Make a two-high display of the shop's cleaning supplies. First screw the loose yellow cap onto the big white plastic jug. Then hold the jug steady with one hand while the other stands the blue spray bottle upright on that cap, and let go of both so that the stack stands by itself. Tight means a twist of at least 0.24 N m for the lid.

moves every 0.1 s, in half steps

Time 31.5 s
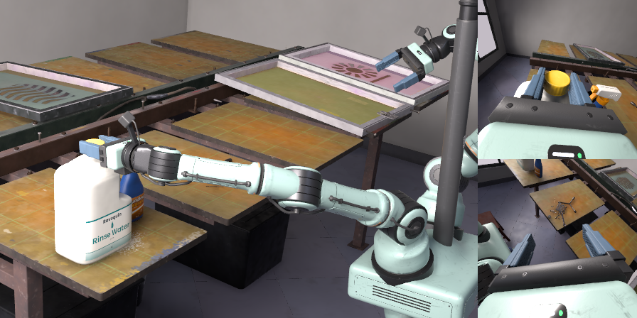C521 R618626762418555482459466585094e705613711 L427645631422511561562500579046e545651606

hold
hold
L500500500500500500513
hold
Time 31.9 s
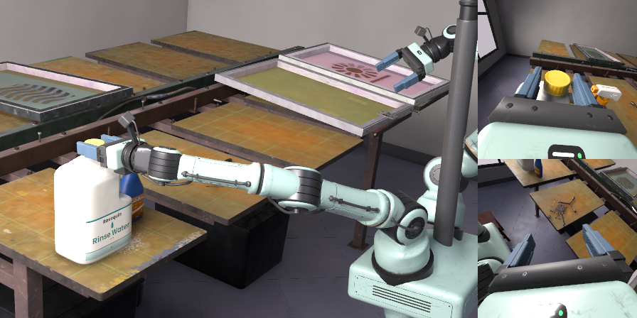C521 R618626762418555482459466585094e705613711 L427645631422511561562500579059e545651606

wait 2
L498498501499498502500
L498498499499486502500
L497498497500472500500
L499500496500462500500
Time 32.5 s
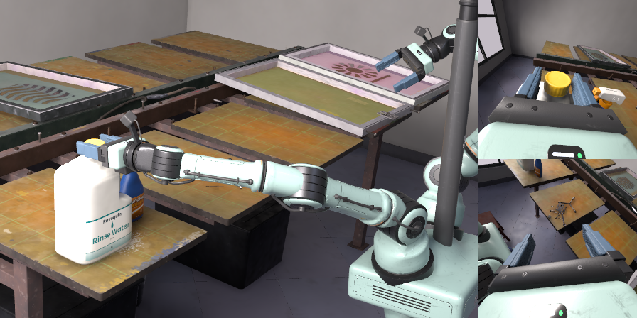C521 R617626762418555482459466585094e705613711 L426644631417510555555500583059e549647603

L499500498500448500500
L497502497500434500500
L497502495500422500500
L497500489500410500500
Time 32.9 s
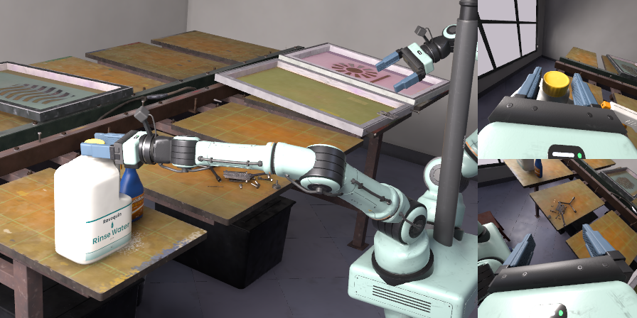C521 R618626761418555482459466585094e705613711 L425645630402510519519500598059e556635604

L501496484502402501500
L503496482500398500500
L507500485501402498500
L506504494501418498500
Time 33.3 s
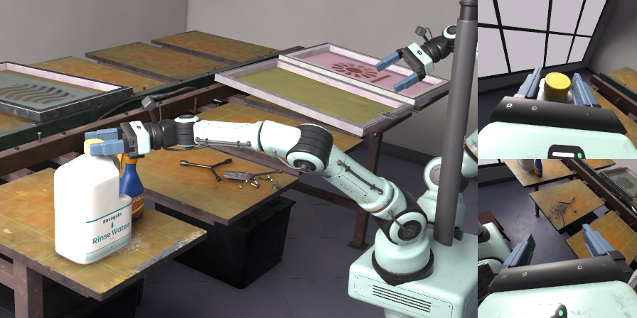C521 R618626762418555482459466585094e705613711 L426644627410510458458499591059e548634623

L507504498501440498500
L504502499500456500500
L502500499500464500500
L502502501498476499500
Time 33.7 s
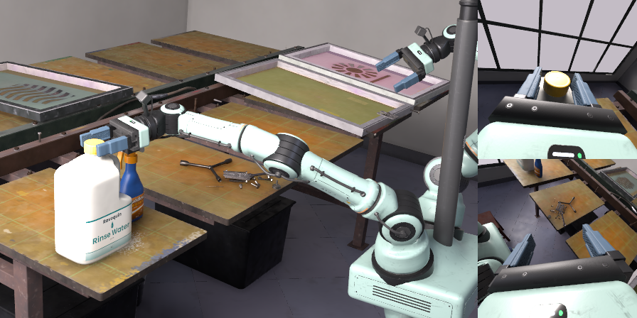C521 R618626762418555482459466585094e705613711 L426644626429511431430500572059e538648642

L502502501498490499460
L502498499499498502460
L501498496499500502460
L500498500500500500490
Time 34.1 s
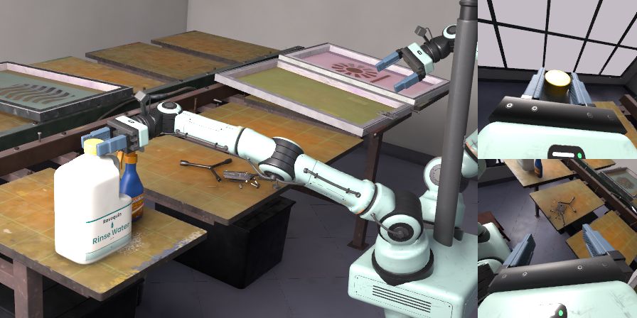C521 R618626761418555482459466585094e705613711 L427645627432511428427500569046e537651646

L500498500500500500490
L500498500499500502490
hold
hold
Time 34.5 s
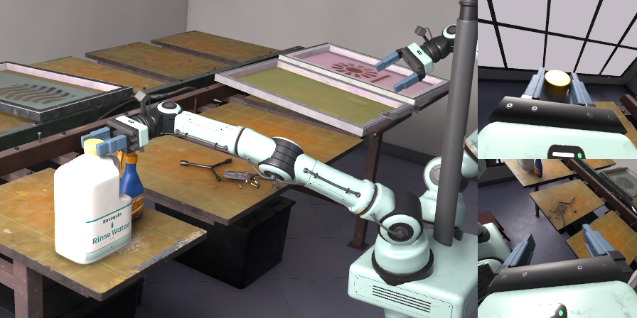C521 R618626762418555482459466585094e705613711 L427645627432511427427500568046e537651646

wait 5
L498496499
hold
hold
hold
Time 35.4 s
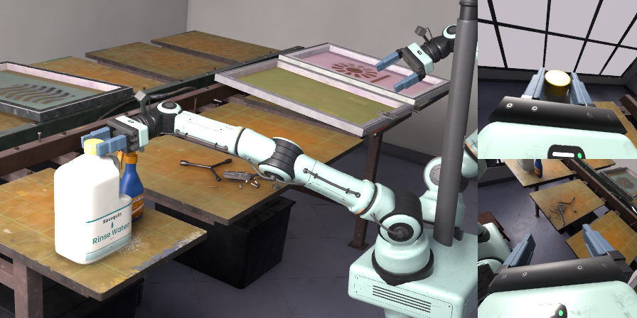C521 R618626762418555482459466585094e705613711 L427645627432511427427500568046e537651647

L498496501500510500500
L496496501499522502500
L495496503499534502500
L495496503499540502500
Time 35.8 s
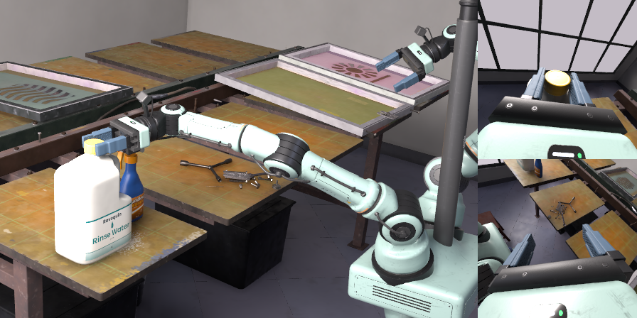C521 R618626762418555482459466585094e705613711 L427645627424511435435500576046e540644637

L495496503499542502500
L494496505499544502500
L496496505499544502500
L496496505499544502500
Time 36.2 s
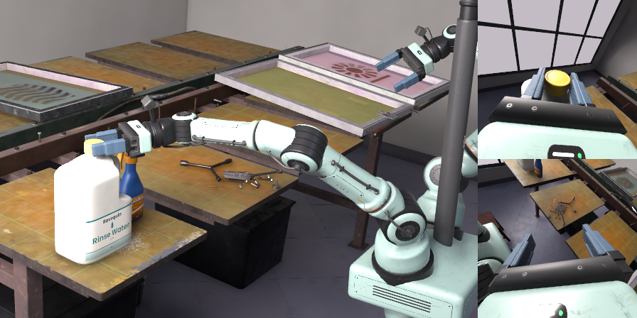C521 R618626762418554482459466585094e705612711 L426645628410511459458500591046e548634624

L496496505500544500500e536478450
L496496505499542502500
L498496506499542502500
L498496506500544500500
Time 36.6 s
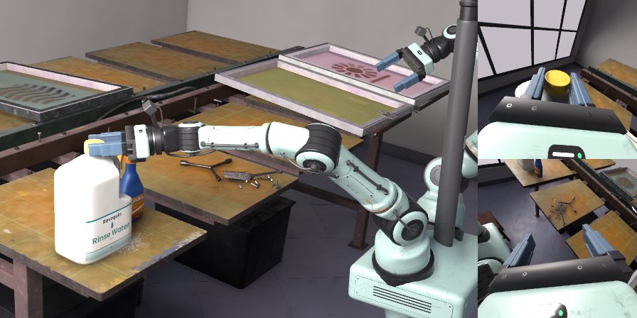C521 R618626761418554482459466585094e705613711 L426645628402511485485500599046e555630615

L498496508500544500500
L498496508499544502500
L500496508500544500500
L500496508500542500500
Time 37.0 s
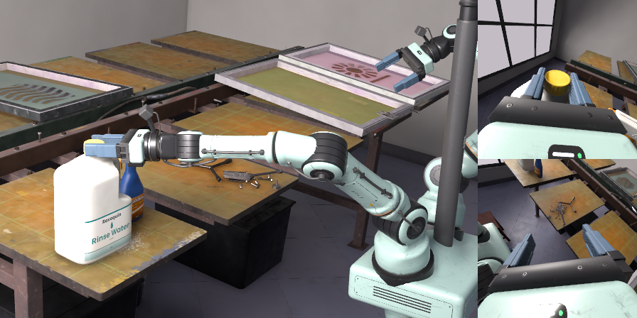C521 R618626761418555482459466585094e705613711 L426645629401511512512500599046e557633607

L500496506500534500500
L500496506500526500500
L501496504499520502500
L502500501500498500500
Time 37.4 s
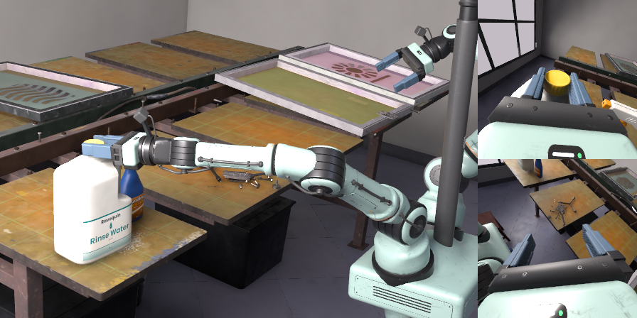C521 R618626762418555482459466585094e705613711 L426645629405511528529500596046e556638602

L502500501500494500500
hold
hold
hold
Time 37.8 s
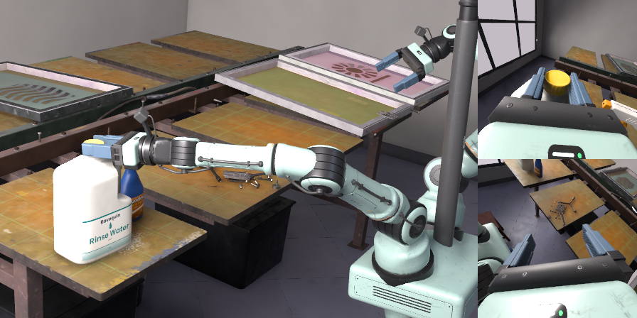C521 R617626762418555482459466585094e705613711 L426645629404511527527500596046e556637602

L501500502500504500500
L501500502500512500500
L501500502500518500500
L501500504500520500500
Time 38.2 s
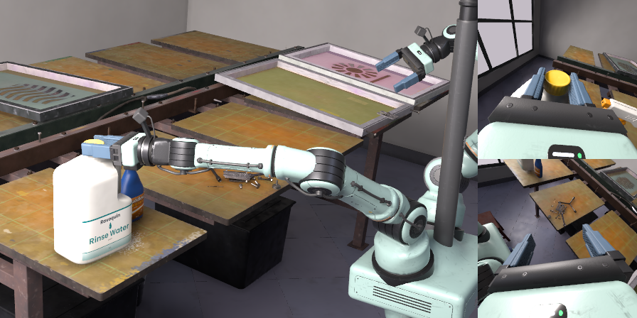C521 R618626762418555482459466585094e705613711 L426645630405511531531500595046e555638602

L501500502500516500500
hold
L501500502
hold
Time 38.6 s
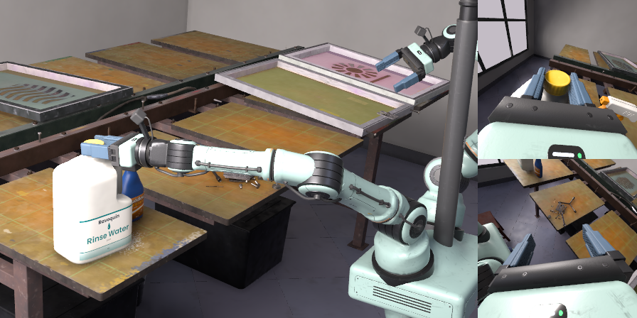C521 R618626762418555482459466585094e705613711 L426645630407511535536500593046e555640601

hold
hold
hold
L503500503
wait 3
L503488503
L503476503
L503466503
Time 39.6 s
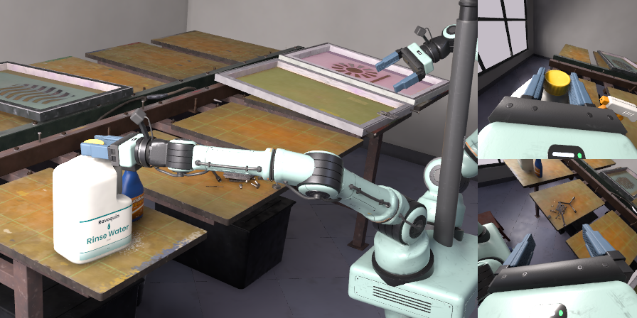C521 R617626761418555482459466585094e705613711 L426645630407511536536500593046e555640601

L503462503
L505460504
L507462504
L516464503
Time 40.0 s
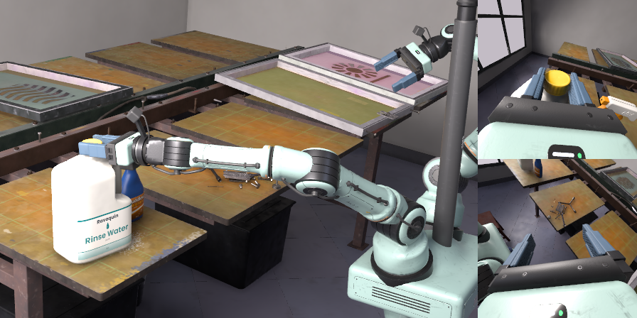C521 R616626761418555482459466585094e705613711 L425645630408514538538500593046e554639603

L523466501503502505500
L532470499503504505500
L538472499501506504500
L544472501501508504500
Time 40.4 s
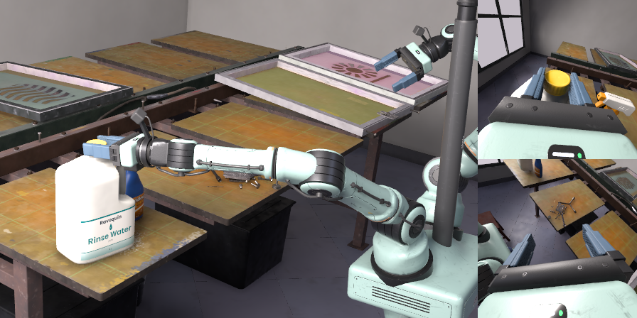C521 R616626761418555482459466585094e705613711 L428645629409513539540500592047e557638600

L546474501501510504500
L549476505501510504500
L549478505501510502500
L549480503501510502500
